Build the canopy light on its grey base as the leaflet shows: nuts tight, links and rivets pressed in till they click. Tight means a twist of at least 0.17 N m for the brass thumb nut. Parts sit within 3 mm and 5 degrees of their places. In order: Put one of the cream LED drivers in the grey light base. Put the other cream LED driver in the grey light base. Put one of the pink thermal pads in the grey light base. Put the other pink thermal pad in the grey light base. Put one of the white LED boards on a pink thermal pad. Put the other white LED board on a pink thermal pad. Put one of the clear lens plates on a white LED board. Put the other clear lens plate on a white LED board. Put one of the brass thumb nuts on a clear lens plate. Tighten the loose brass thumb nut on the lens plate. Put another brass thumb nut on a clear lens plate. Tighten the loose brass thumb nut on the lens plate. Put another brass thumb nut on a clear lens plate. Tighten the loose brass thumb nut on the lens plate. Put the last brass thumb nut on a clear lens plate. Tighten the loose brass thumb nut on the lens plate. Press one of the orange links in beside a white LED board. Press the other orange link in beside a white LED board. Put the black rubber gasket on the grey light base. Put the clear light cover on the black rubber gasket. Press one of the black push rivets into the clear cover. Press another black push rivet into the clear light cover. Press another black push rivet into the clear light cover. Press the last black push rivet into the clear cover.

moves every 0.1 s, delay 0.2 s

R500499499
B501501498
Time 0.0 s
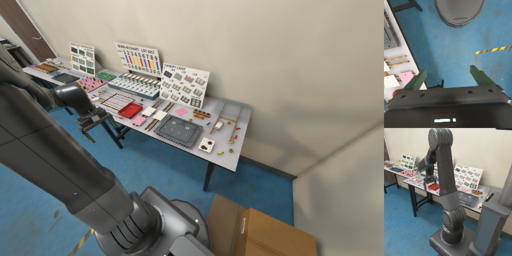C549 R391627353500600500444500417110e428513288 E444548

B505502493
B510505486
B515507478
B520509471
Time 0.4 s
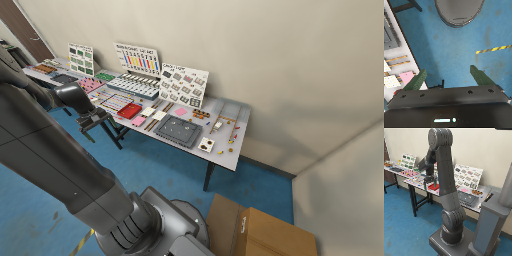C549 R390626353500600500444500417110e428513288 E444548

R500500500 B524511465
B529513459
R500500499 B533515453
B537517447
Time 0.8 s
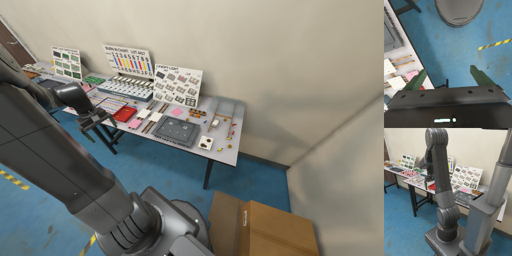C549 R390626353500600500444500417110e428513289 E444548

B541518441
B544519436
B547520432
B550521429
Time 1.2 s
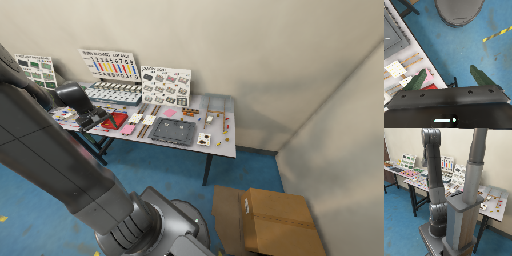C549 R391626353500600500444500417110e428513289 E444548

B553522426
B555522423
B556523420
B556523419
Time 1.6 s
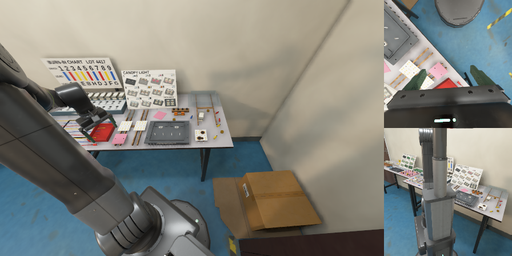C549 R391626353500600500444500417110e428513289 E444548

B557523419
B558523418
B557524418
B556523420
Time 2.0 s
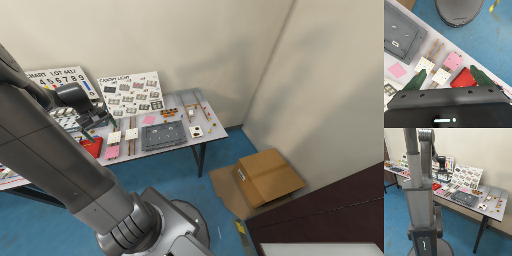C549 R391626353500600500444500417110e428513289 E444548

B555523422
B554522424
B552521427
B549520430
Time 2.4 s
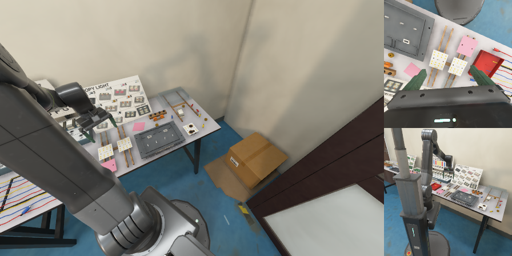C549 R391627353500600500444500417110e430513287 E444548

B545520434
B542519439
B539517444
B536515449
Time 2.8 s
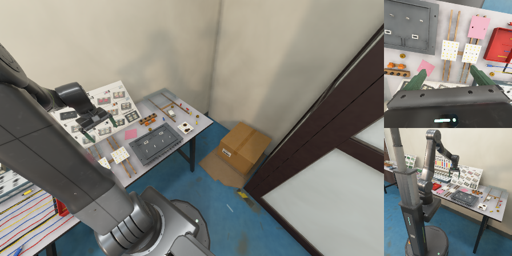C549 R391627353500600500444500417110e428513289 E444548

B531514455
B526512462
B522510468
B518508474
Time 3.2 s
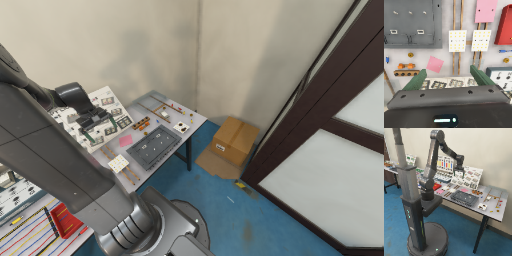C549 R391627353500600500444500417110e429513288 E444548

B513506481
B507504489
hold
hold
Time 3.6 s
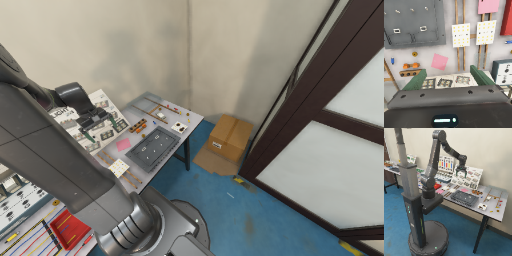C549 R391627353500600500444500417110e429513288 E444548

hold
hold
hold
hold
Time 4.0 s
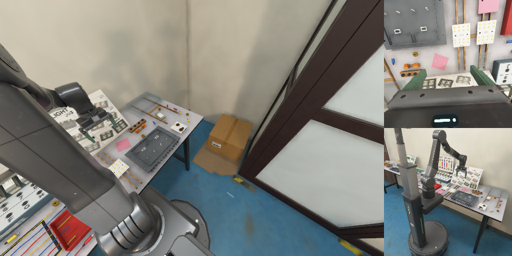C549 R391627353500600500444500417110e428513289 E444548

E502500
E517499
E545498
E579496
E609494
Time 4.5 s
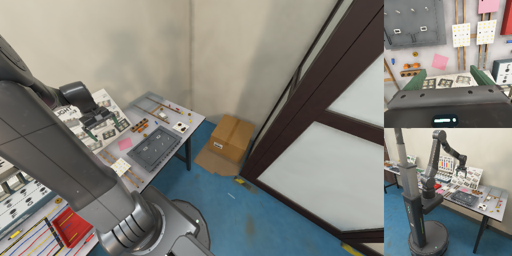C549 R400627360500600500439500421110e432513293 E448548

E629493
E635493
E626494
E604495
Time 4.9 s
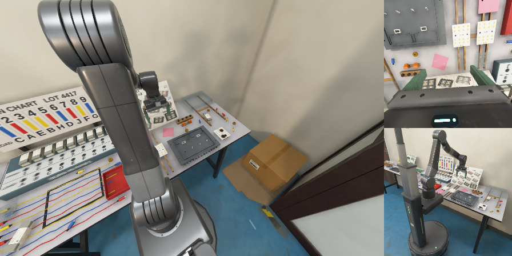C547 R491627395500600500405500469110e480514321 E482546

E571496
hold
hold
hold
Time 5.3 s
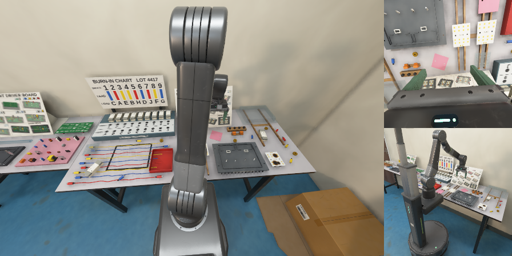C546 R540628390500600500400500498110e509514323 E499545

hold
hold
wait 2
R503490499
R510481500500500500491
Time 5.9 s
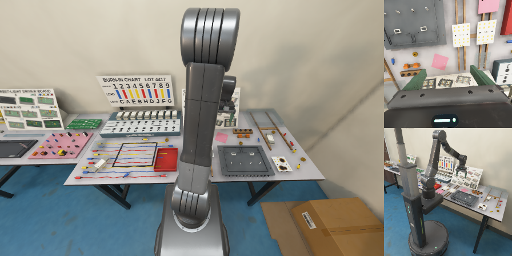C546 R543627389500600500400500500110e510514322 E500545

R530483501500501500500
R549491502500502500482
R559496503500502500500
R560498503500502500486
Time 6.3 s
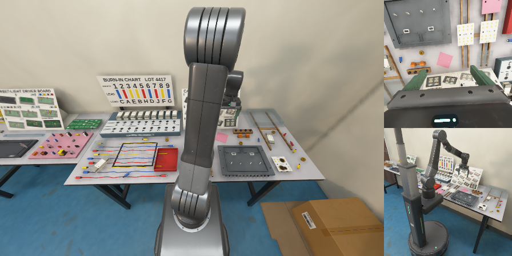C546 R556621390500600500400500501098e515515323 E500545

R560499503500502499500
R561499502500502499492
R561499502500502499500
R561500503500502499491
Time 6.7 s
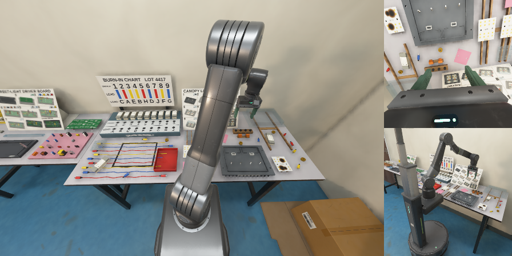C546 R583621392499600500400499504076e528521330 E500545

R560500503500502499500
R559501502501502499492
R556507502501502499500
R553515502500502500495
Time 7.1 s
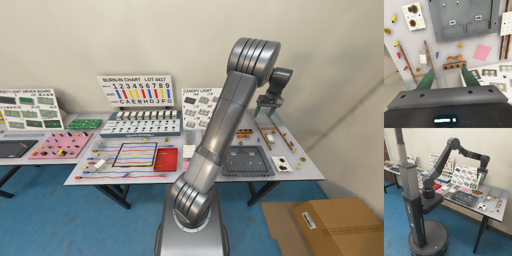C546 R610621393500600500400500507059e544531337 E500545

R546526502500502500500
R539534501
R529540501
R520545500500501499496
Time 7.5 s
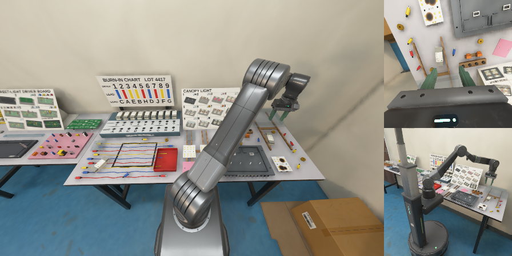C546 R633635394499600500401499510054e559546344 E500545

R512547500
R507545500
R503536499
R500526499
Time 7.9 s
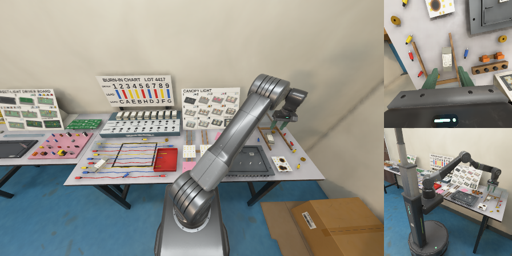C546 R639653395499600499401499511050e567558349 E500545

R499513499
hold
hold
hold
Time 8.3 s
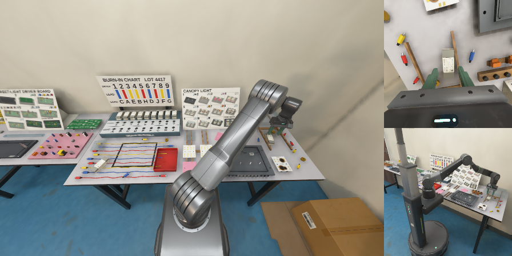C546 R639661395500600500401500511050e568561350 E500545

hold
R499498499
R498498498
R498498498
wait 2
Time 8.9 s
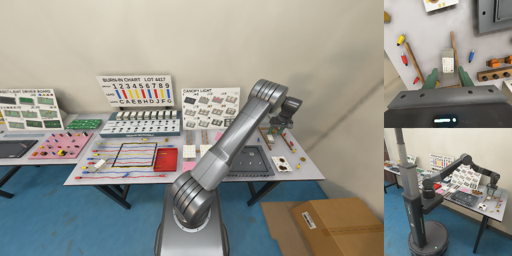C546 R639660394500600500401500511050e568561350 E500545

R499508501501502500500
R499518502501504500500
R499521501500504500500
R499519501
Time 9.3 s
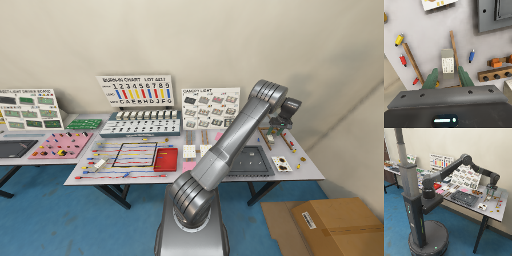C546 R639664395500600500401500514050e569563351 E500545

R499517500500501499500
R499514499
R499507499
hold
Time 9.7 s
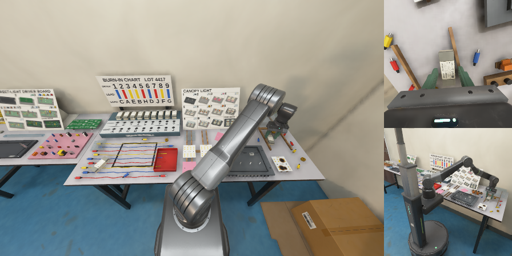C546 R638673395500600500401500516050e570567352 E500545

hold
R499499499500500500476
hold
hold
hold
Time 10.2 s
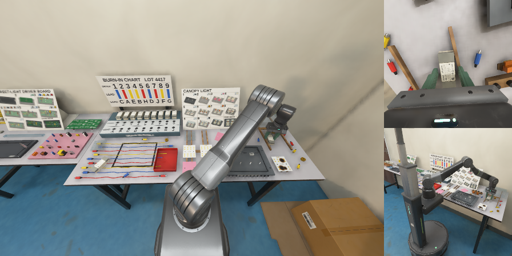C546 R639673395500600500401500516046e571567352 E500545

hold
hold
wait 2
R499487499
R496474498501498500500
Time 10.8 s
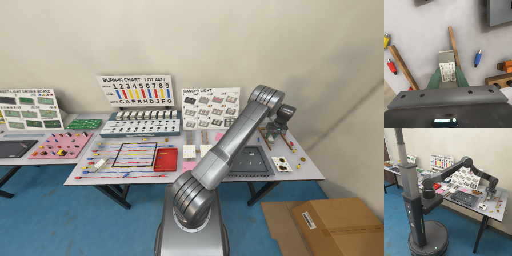C546 R639673395500600500401500516034e570567352 E500545

R487462494500492500500
R476457489499485499500
R465462485499478498500
R458473482499472498500
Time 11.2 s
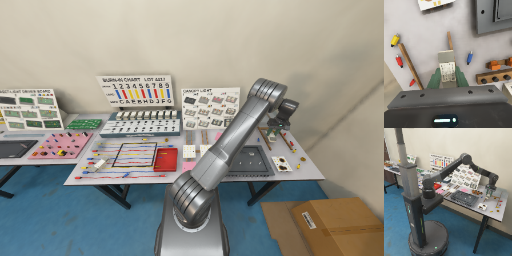C546 R633658393501600500400501504034e564555348 E500545

R453484481499468498500
R449491479500466498500
R446495478500464497500
R445497478501463497500
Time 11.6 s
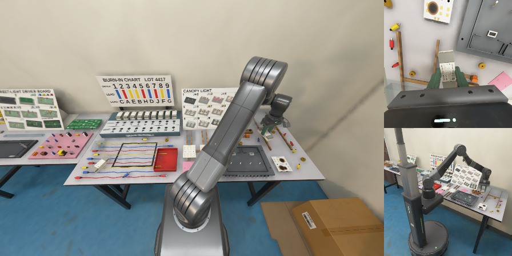C546 R613651385505600501410505457034e550536341 E500545

R445499478501463498500
R446500478501464498500
R448501479501466498500
R450502481502468499500
